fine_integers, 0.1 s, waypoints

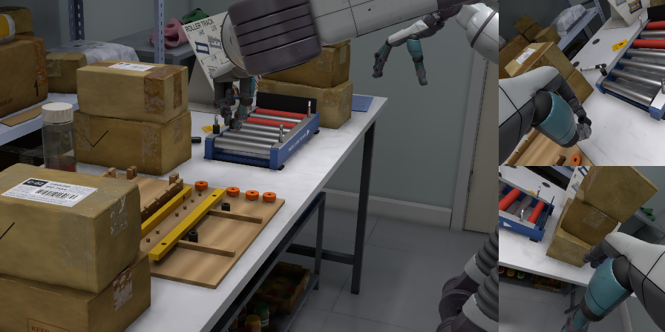R 304 -562 167, 0 0 -100, 94 -34 0, 119, tips 21 -14 152, 30 130 154, 6 130 155. L 627 5 153, 3 -2 -100, -85 52 -4, 4, tips 22 -41 153, 24 -74 155, 9 -56 79. Base. Camera 146 1513 617, 26 -90 -34, -96 -29 3
30436,-56211,16735,25700,18014,-55,11900,2131,-1361,15190,2993,12961,15359,576,13028,15450,62721,531,15319,-15254,27284,-494,357,2172,-4073,15292,2386,-7386,15487,876,-5554,7876,0,0,0

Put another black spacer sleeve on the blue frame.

30380,-56200,16772,25639,18053,-20,11900,2124,-1353,15192,2996,12954,15362,572,13022,15453,64848,-10173,15440,-17315,25897,-538,0,2267,-4746,15106,2495,-6606,15270,868,-5520,7942,49,28,2
